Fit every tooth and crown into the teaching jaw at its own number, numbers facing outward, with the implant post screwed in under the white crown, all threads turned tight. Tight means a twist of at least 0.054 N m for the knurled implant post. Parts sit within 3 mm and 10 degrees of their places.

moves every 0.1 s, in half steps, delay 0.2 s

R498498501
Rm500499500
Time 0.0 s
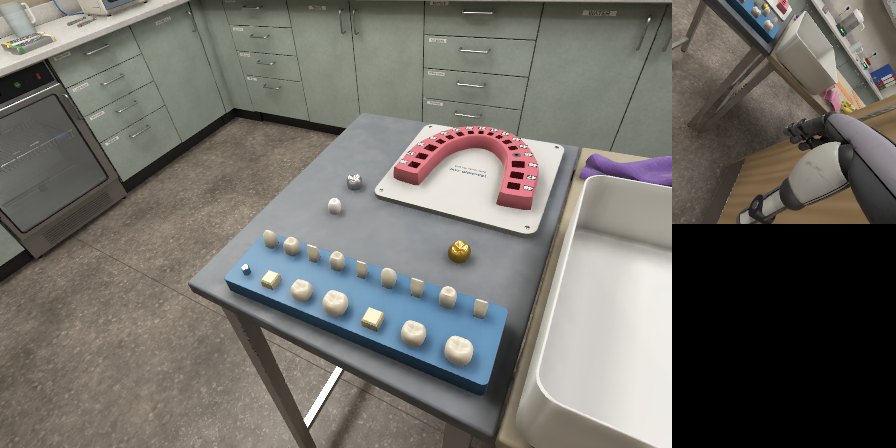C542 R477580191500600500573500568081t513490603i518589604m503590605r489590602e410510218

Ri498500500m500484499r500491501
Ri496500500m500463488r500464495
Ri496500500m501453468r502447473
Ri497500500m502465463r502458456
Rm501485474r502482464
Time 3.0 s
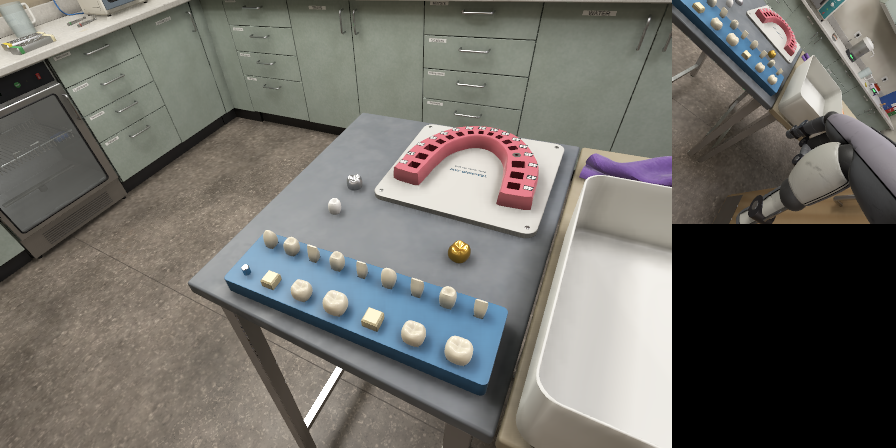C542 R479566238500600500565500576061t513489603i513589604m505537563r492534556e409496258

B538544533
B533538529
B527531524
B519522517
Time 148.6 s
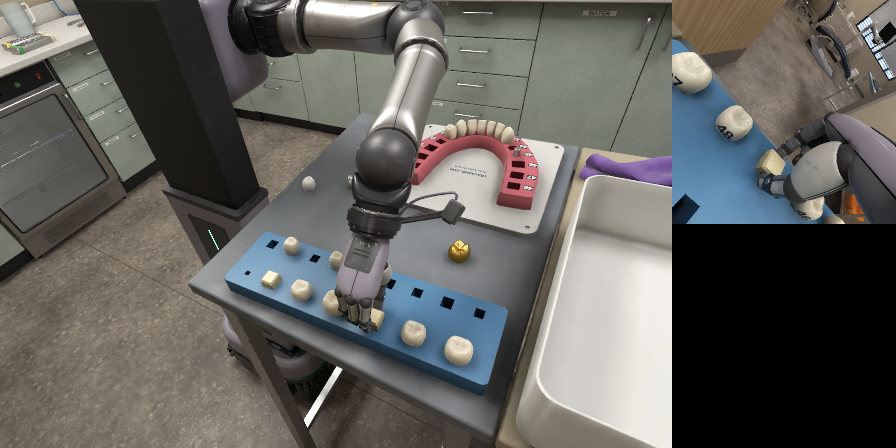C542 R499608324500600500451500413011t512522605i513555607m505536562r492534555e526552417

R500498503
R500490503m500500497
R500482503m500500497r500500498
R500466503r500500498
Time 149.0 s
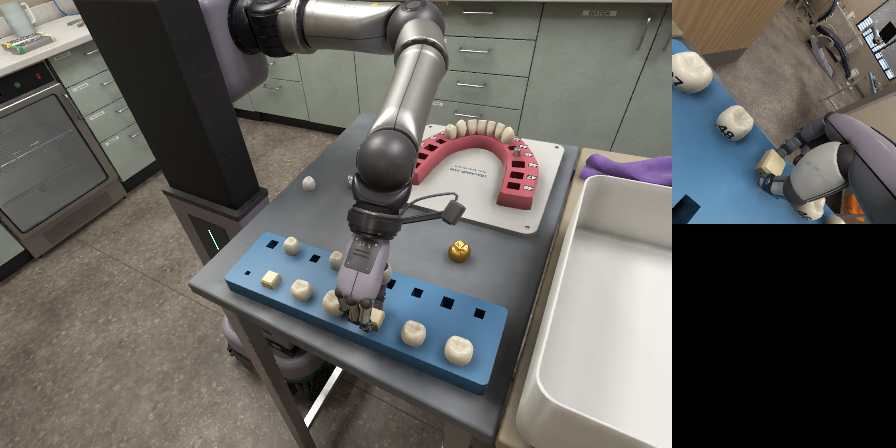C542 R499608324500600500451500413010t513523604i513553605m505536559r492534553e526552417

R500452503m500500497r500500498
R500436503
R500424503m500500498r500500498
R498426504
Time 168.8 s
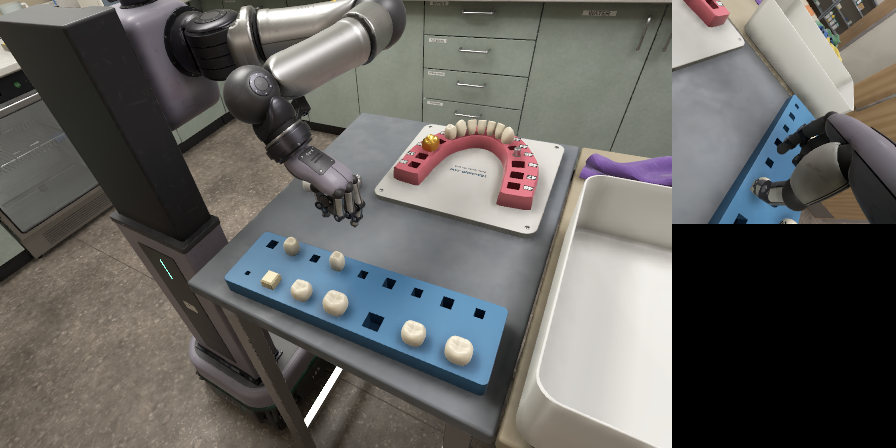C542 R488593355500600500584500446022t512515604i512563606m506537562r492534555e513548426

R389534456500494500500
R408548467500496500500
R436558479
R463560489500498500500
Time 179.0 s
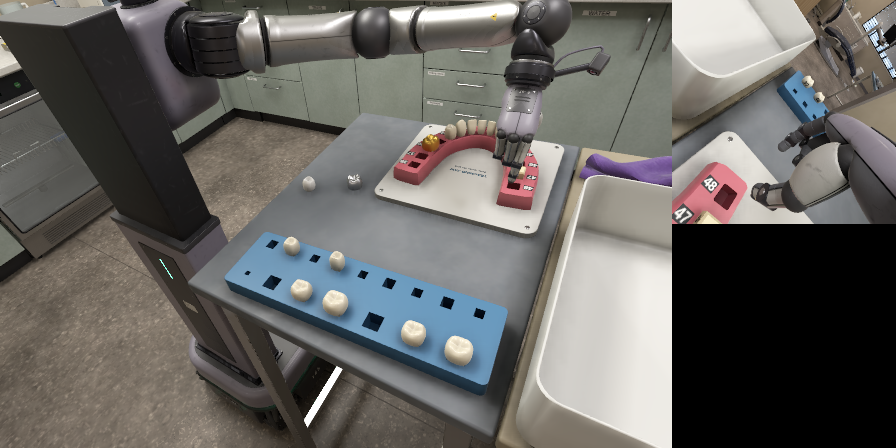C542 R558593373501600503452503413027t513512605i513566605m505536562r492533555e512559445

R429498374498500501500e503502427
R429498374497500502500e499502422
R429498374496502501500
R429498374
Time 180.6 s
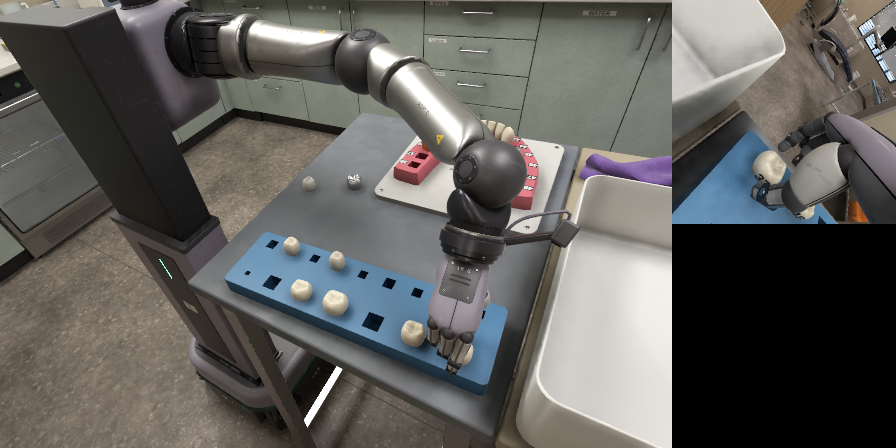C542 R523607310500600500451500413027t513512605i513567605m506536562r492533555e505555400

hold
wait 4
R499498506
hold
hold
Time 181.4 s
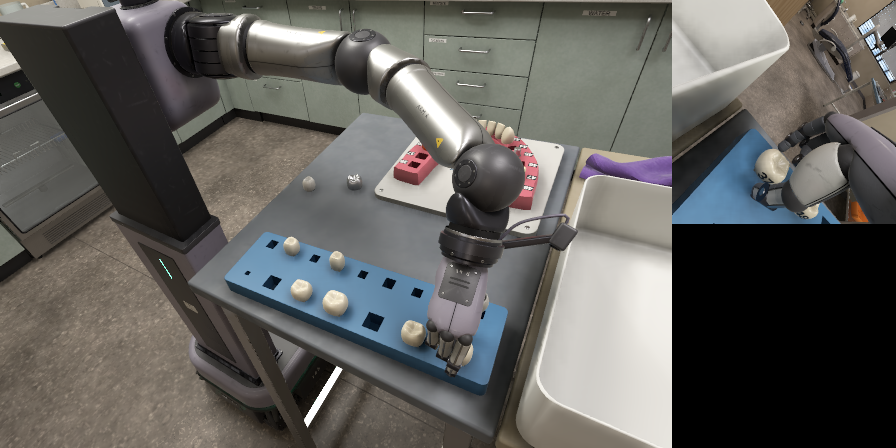C542 R523607310500600500451500413027t513512605i513567605m506536562r492533555e505555401

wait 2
Rt500505500i500495500
R500500503
Rt500505500i500495500
Rt500505500i500495500
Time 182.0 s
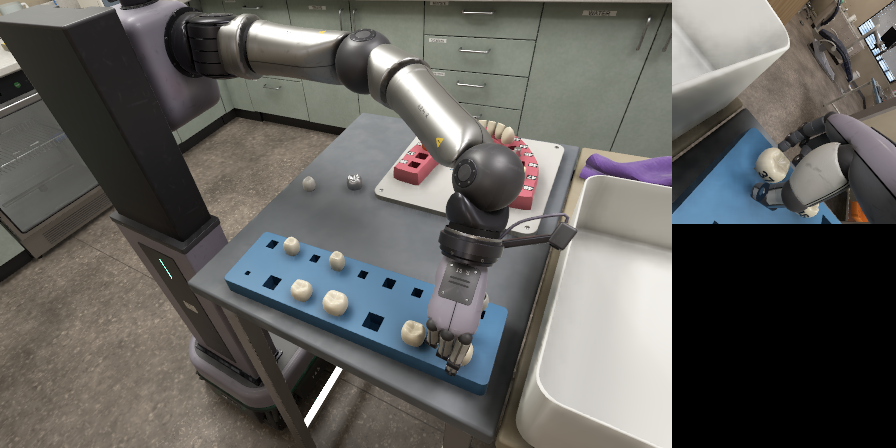C542 R523608310500600500451500413026t513513605i513565605m506536562r492533555e505555401

Rt500504500i500495500
Rt500504500i500495500
Rt500501500i500499500
Rt500505499i500495499
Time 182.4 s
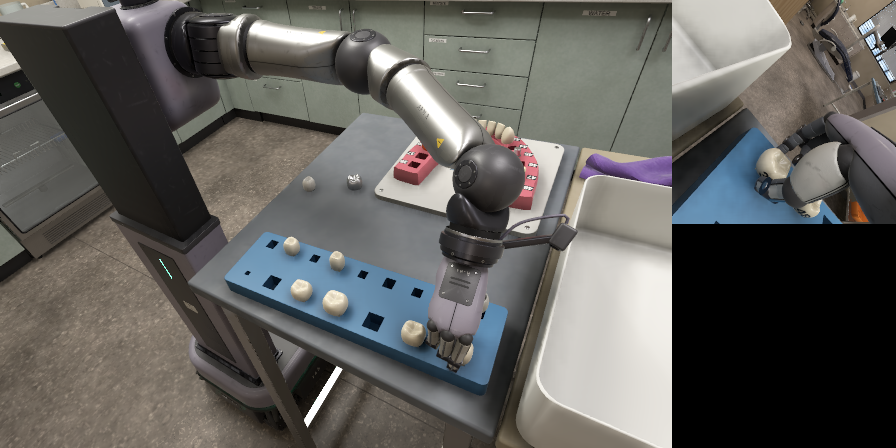C542 R523608310500600500451500413017t513518605i513559605m506536562r492533555e505555401

R500490503t500509498i501491498m500500498r500500498
R500482503t500511497i501488497m500500497
R498466504499500498500r500500497
R497452502t501512497i502487497m500500497
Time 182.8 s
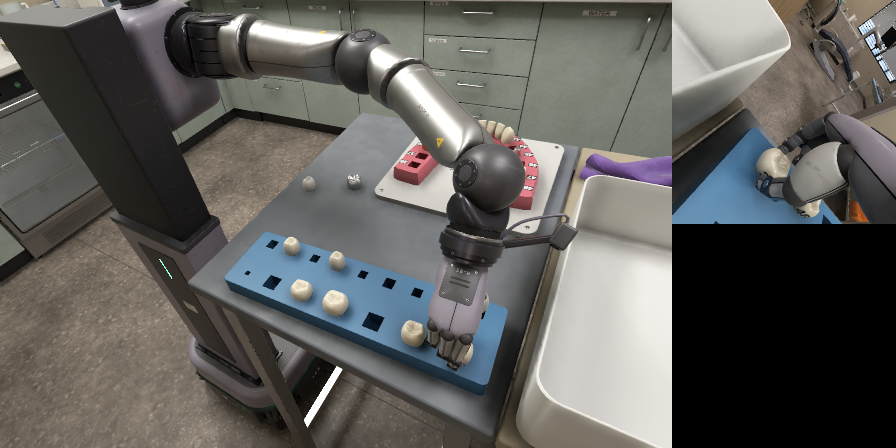C542 R523607310500600500451500413015t513520605i513558605m506536561r492533554e505555401

R498436504i502488497r500500498
R500426503m500500497r500500498
R500426503r500500498
R497434502
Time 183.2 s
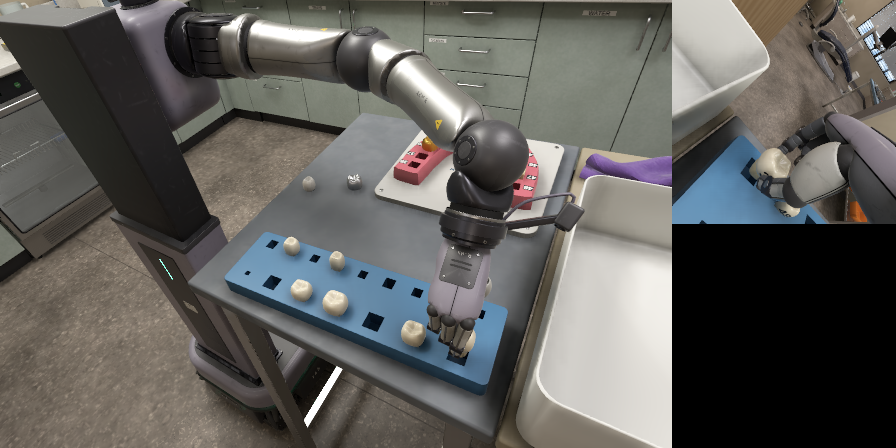C542 R523599310500600500451500413014t513520604i513557605m506536557r492533551e505555402

R497448502m500500498r500501498
R500464503
R500478503
Rm500501498r500501499
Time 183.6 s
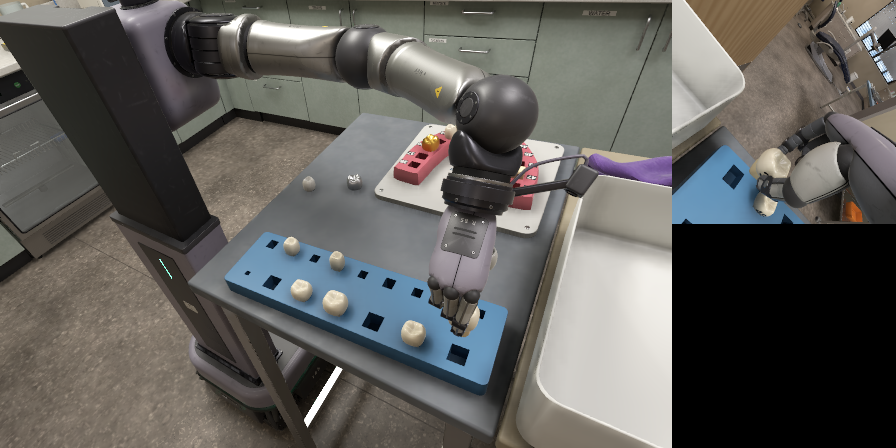C542 R523589310500600500451500413014t513520604i513557605m506536555r492534549e505553401

hold
hold
Rr500501499
hold
B497503500
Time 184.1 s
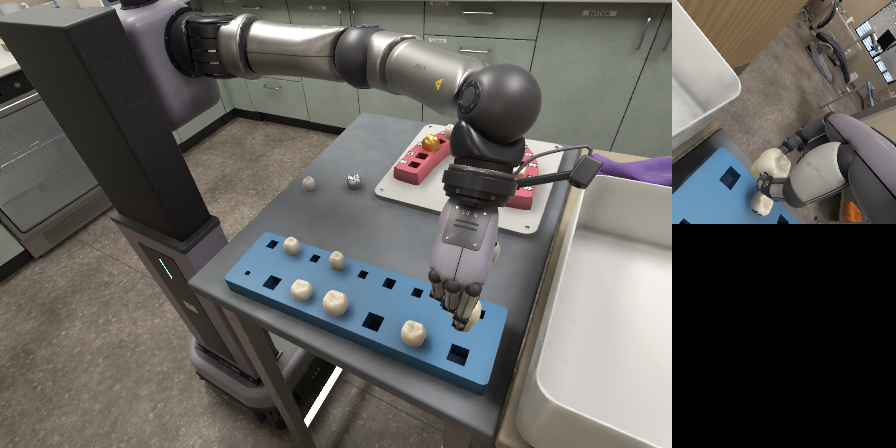C542 R523588310500600500451500413015t513520604i513557605m506537553r492535548e505553401

B490510500
B479521500
B469531500
B462538500
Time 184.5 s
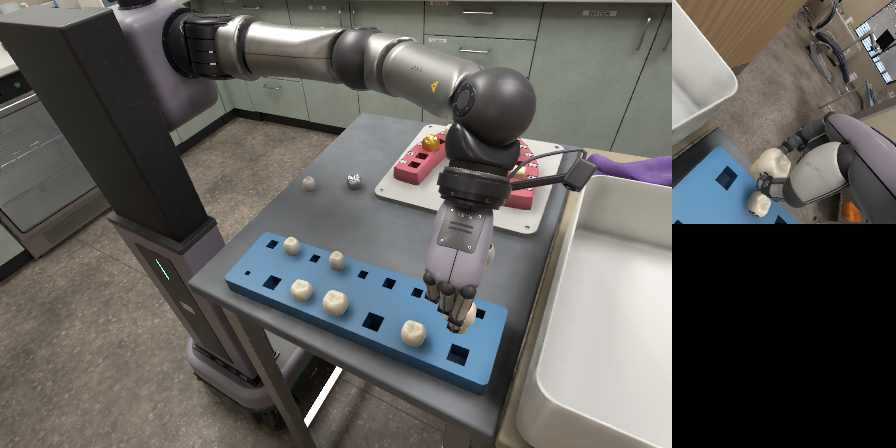C542 R520588309500600500451500413015t513520604i513557605m506537553r492536547e503553400

B459541500
B460540500
B464536500
B472528500
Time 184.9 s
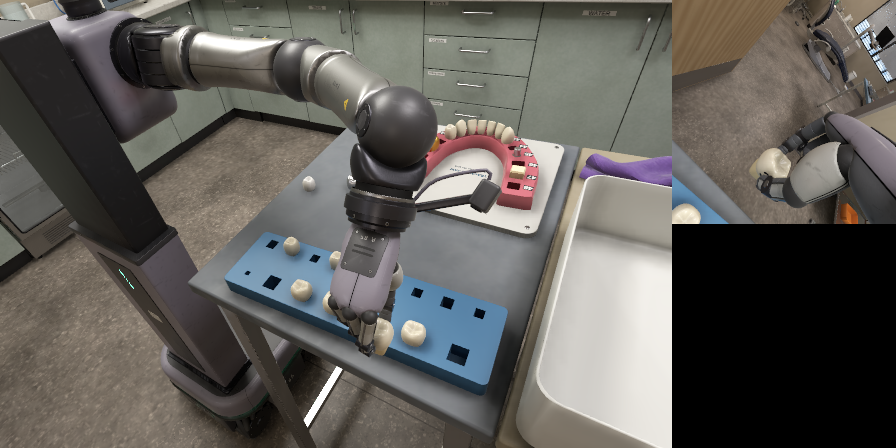C542 R497587304501600500451500413015t513520604i513557605m506537553r492536547e482553396

B482518500
hold
hold
hold
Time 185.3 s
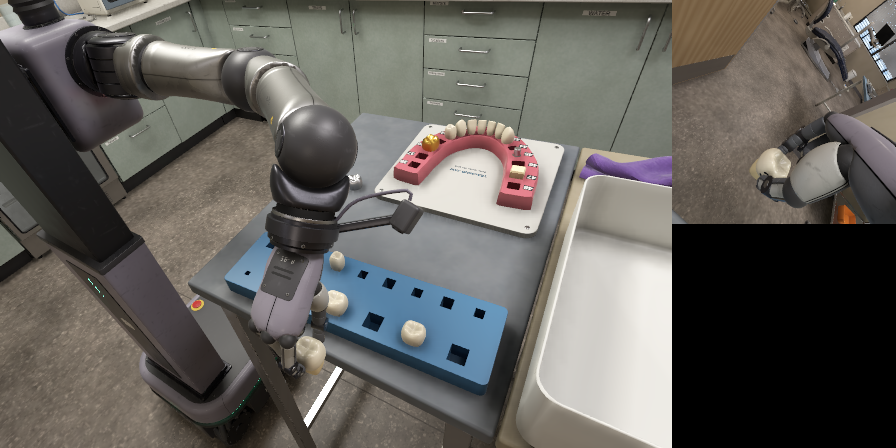C542 R482587301501600500451500413015t513520604i513557605m506537553r492536547e465553392

hold
hold
hold
hold
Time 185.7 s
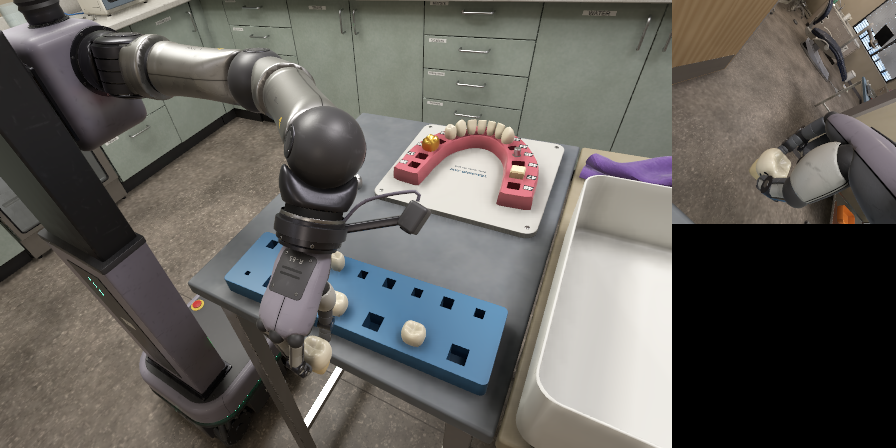C542 R483588301500600500451500413015t513520604i513557605m506537553r492536547e465553392

hold
hold
hold
R501498512500496500500
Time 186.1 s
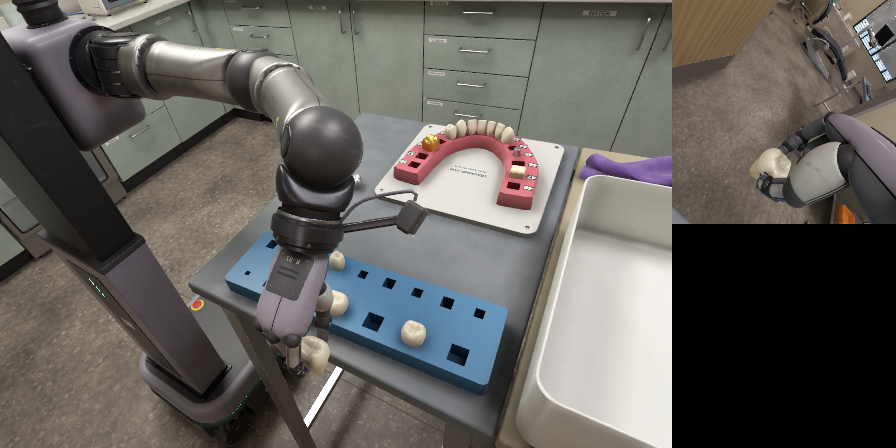C542 R483588301500600500451500413015t513520604i513557605m506537553r492536547e465553392

R508498521500492500500
R515498538500482500500
R521496554500474500500
R527496574500464500500
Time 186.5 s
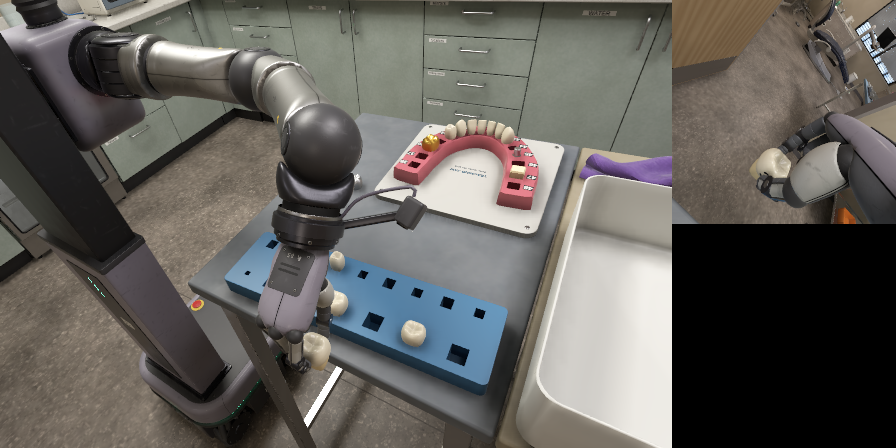C542 R484588303501600500453500412015t513520604i513557605m506537553r492536547e466553393

R534498591500456500500
R541498608500452500500
R547498619500450500500
R550496626500450500500e508510624
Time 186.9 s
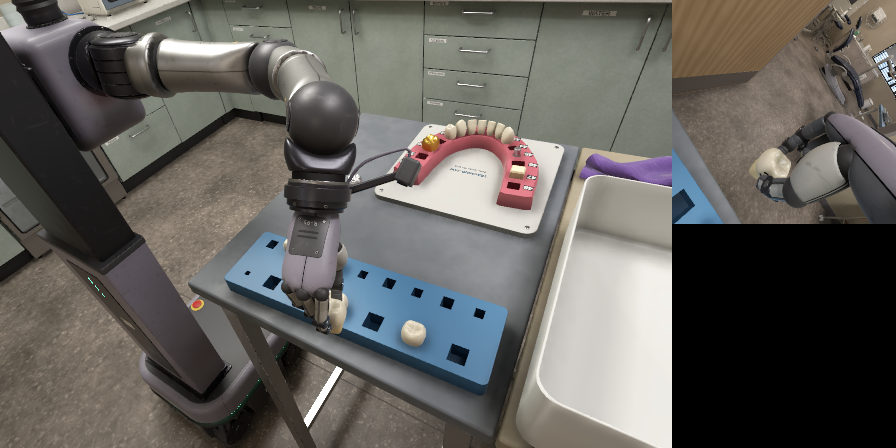C542 R489588314501600500473500404015t513520604i513557605m506537553r492536547e471555406

R550496631500450500500
R551498633500450500500
R553500631501450502500
R553498631501450502500e479500605
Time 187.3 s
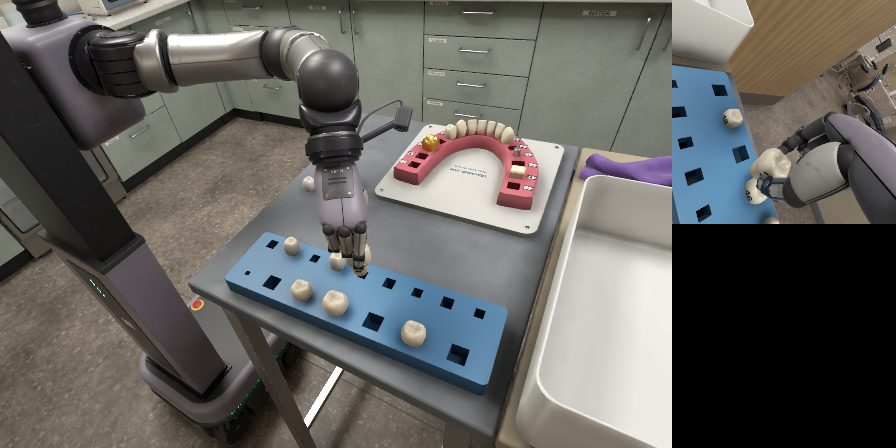C542 R497587335501600500502500400015t513520604i513557605m506537553r492536547e473556427

R552498630500450500500e474502596
R550498631500450500500e469502592
R550498631500450500500e466500585
R552498630500450500500e465496578
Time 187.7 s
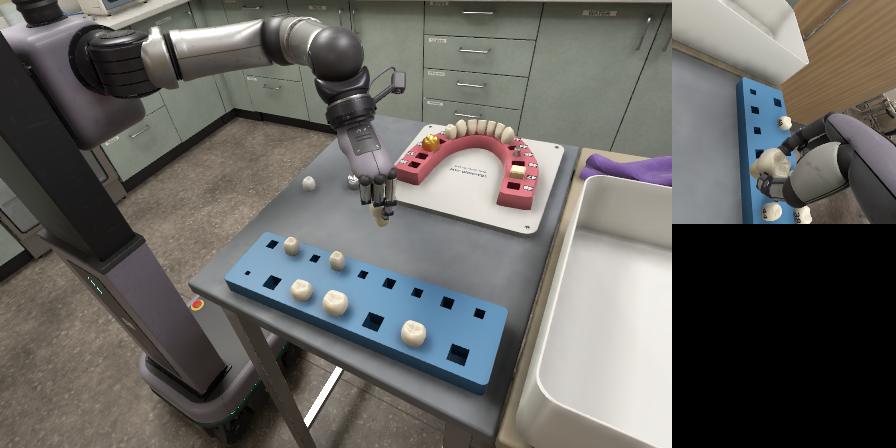C542 R506588357500600500531500405015t513520604i513557605m506537553r492536547e470556445

R552498630500450500500t502512498e461496574
R552498630501450502500e461496566
R553498631501452502500e462494558
R552500630501454502500e462500554
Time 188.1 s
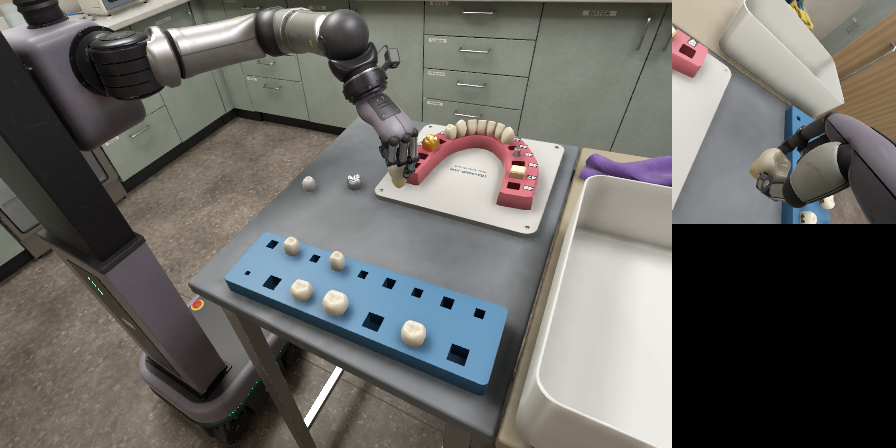C542 R515588379500600500557499418015t513520604i513557605m506537553r492536547e464556459

R551502628502460499500e464500547
R545508617502468499500e467502540
R539518605502478499500e471508532
R526534572500486500500e481520518
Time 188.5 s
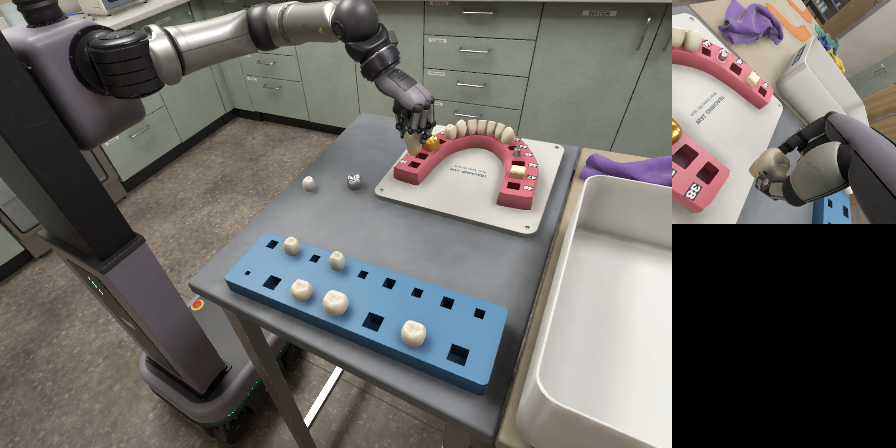C542 R524588400500600500576500435015t514520605i513557605m506537553r492536547e458556469

R513546540
R505546514
R500538503502500499500
R498522501
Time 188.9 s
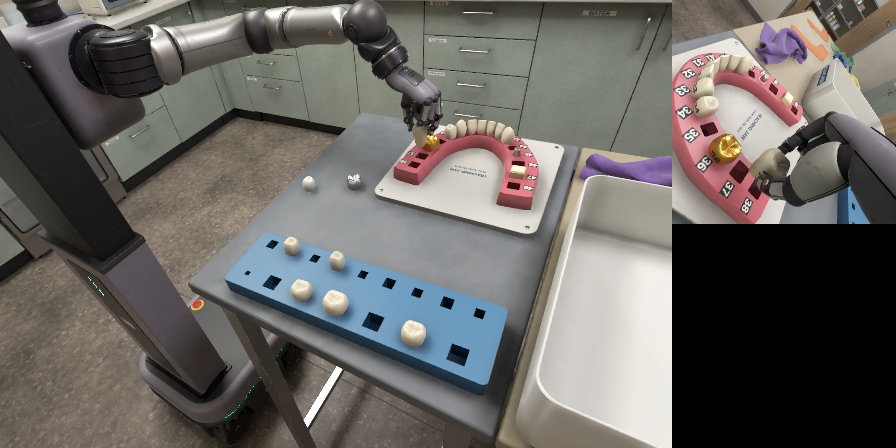C542 R529594412500600500581500441015t514520605i513557605m506537553r492536547e453558473

hold
hold
hold
hold
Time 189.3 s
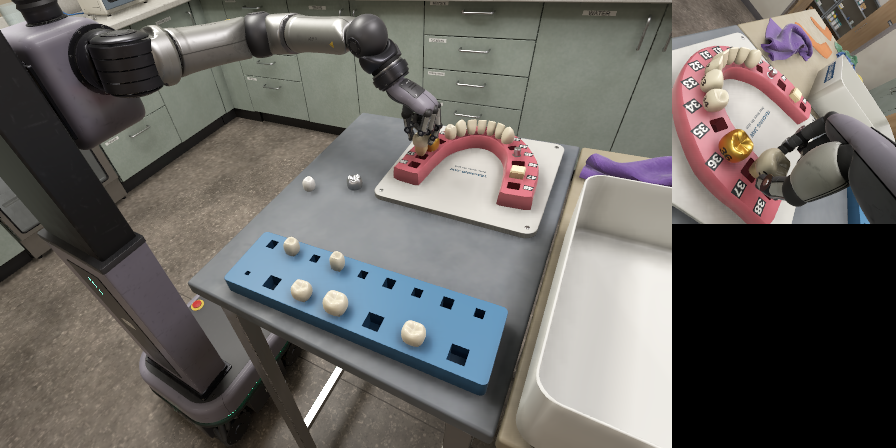C542 R529598412500600500581500441015t514520605i513557605m506537553r492536547e453560473

hold
R499496498
R498496497
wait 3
R498500501498496501500
R500500503498492504500
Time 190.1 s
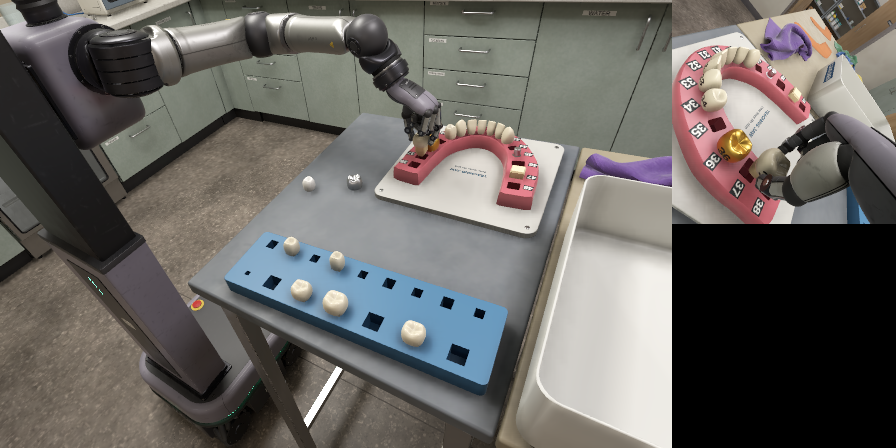C542 R529598412500600500581500441015t514520605i513557605m506537553r492536547e453560473

R501502502499490506500
R501502502499490506500t500512497
R501506502
R500510503
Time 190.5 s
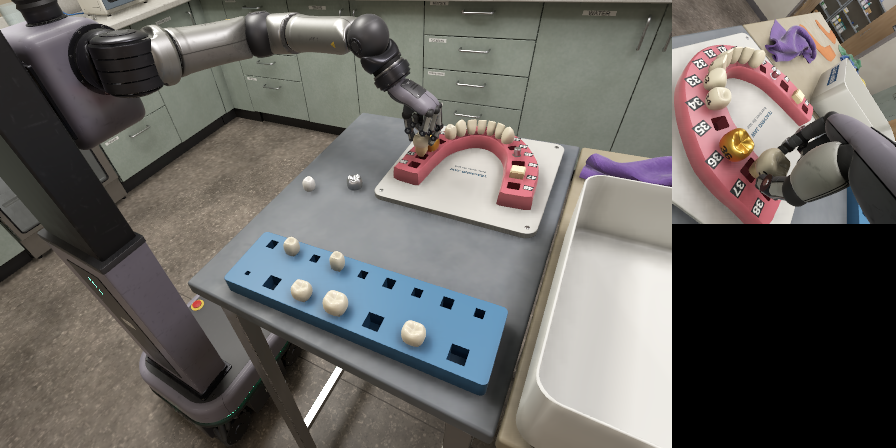C542 R529598412498600499583501445015t514520605i513557605m506537553r492536547e453560473

R497516502500498500500
R496518501e500518497
R497522500e499520498
R497524500
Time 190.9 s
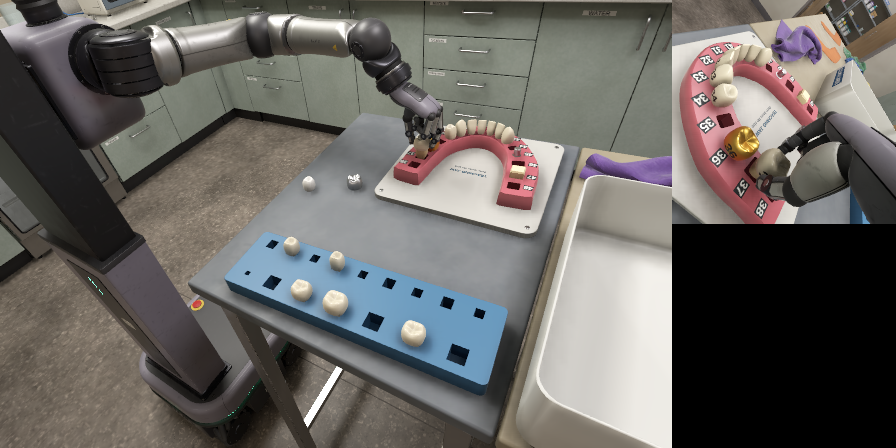C542 R530600413497600499584502447015t513520605i513557605m506537553r492536547e454560472

R498522501
R498516501
R497510500
R497504500
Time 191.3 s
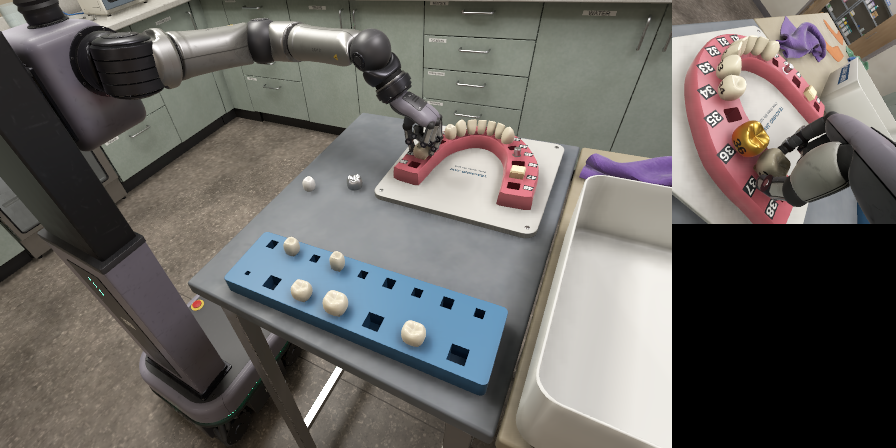C542 R530604413497600499585502447015t513520605i513557605m506537553r492536547e454563472

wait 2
R497500500t500506499i501494499
R497498500t500501500i500500501
R497496500t500499500i500502500
R497494500t500497500i500502500
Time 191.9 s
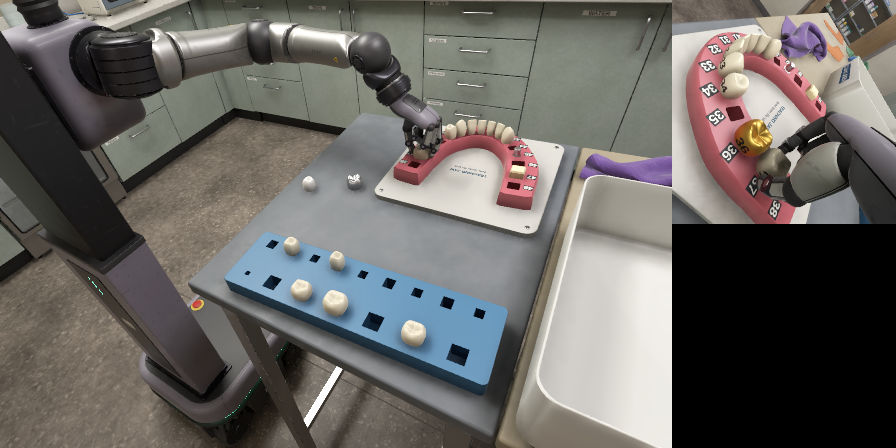C542 R530605413497600499585502447015t513520605i513558605m506537553r492536547e453564472

R497486500t500496500i500503499
R497476500t500493500i500507500m500499502r500499502
R496460498t500495500i500506500m500500505r500499504
R493448493500504500500m500500506r500499504e503480500
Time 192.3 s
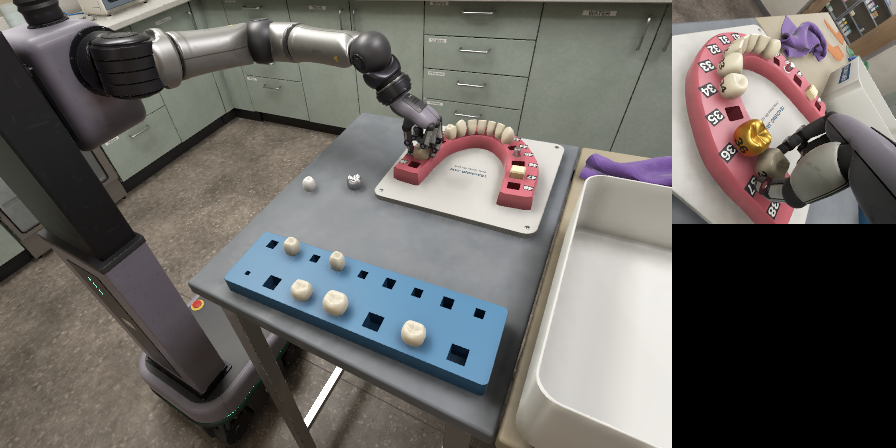C542 R529605412497600499585502447019t513517605i513561606m506537553r492536547e454563472

R479446473500514500500m500500505r500499505e507484495
R463452450500524500500m500500505r500499504
R447464432499536498500r500499504
R441476422499544498500e509494491
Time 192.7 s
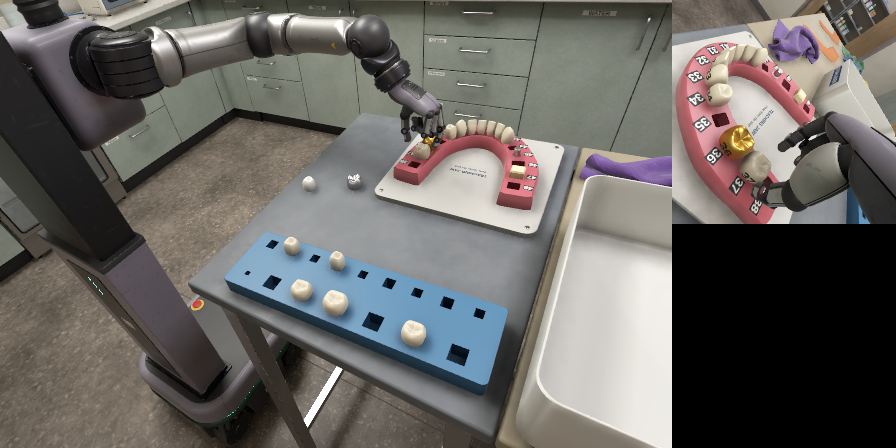C542 R528597411497600499583502445027t513513605i513566606m506537559r492535552e454560472

R437486417499548498500e511504488
R436492415500548500500e515508482
R436496415500548500500e517512479
R436496415500550500500e520508473
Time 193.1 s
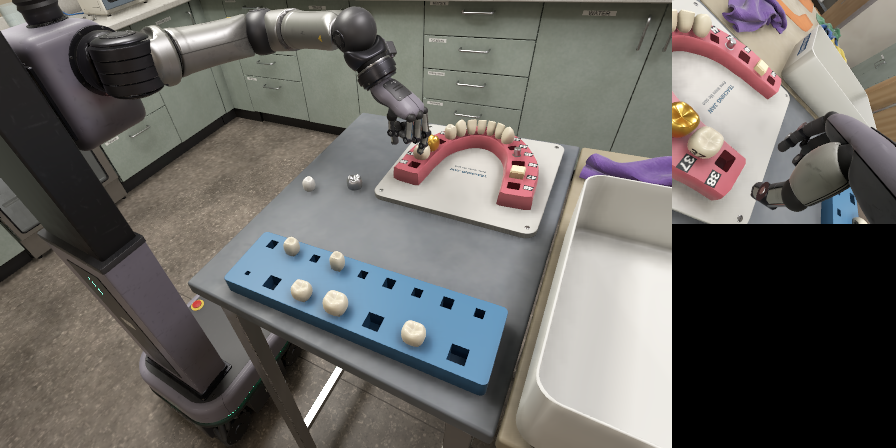C542 R520593399498600500569501427027t513512605i513566606m506537562r492534555e455559471

R436498415500550500500e523508470
R436498415499550498500e523510467
R435498418499550498500e524510464
R435498418499550498500e526508457
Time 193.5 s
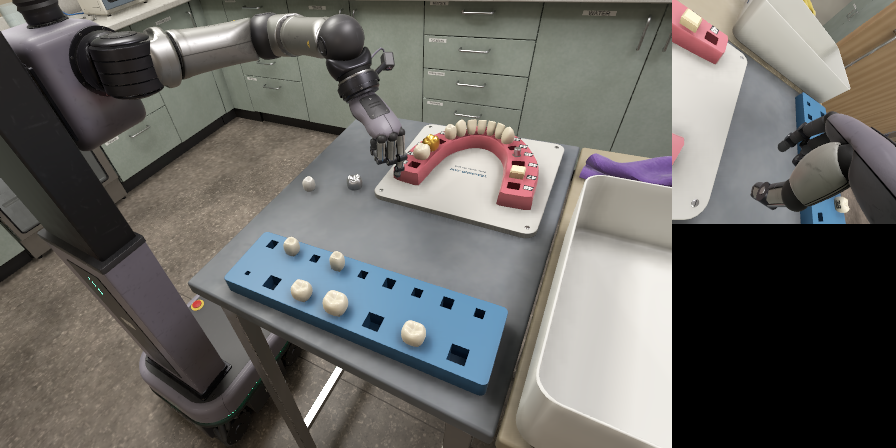C542 R509592385498600501545502411027t513512605i513566606m506537562r492534556e459560467

R434498417500550500500e529508451
R436498415500548500500e529504448
R436498415499548498500e529506441
R436498415497548500500e528504439
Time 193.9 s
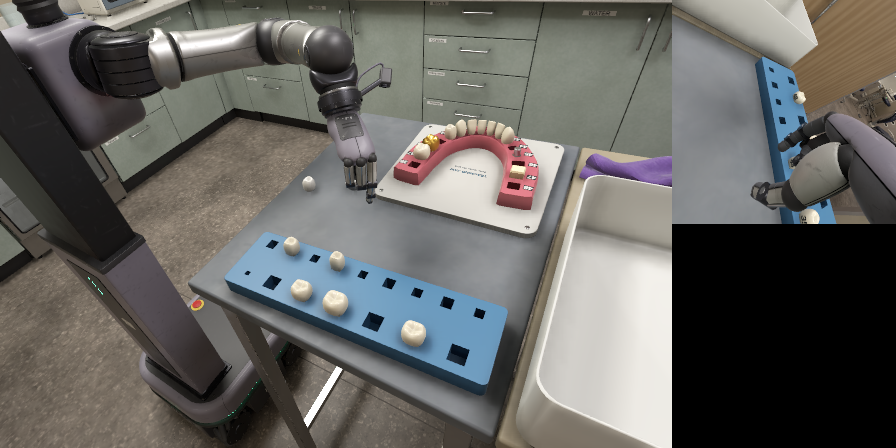C542 R499592371499600501518501402027t513512605i513566606m506537562r492534556e463561460

R437500417497550500500e526508433
R437502417498550501500e526504428
R437506417499550498500e522510423
R437514420499548498500
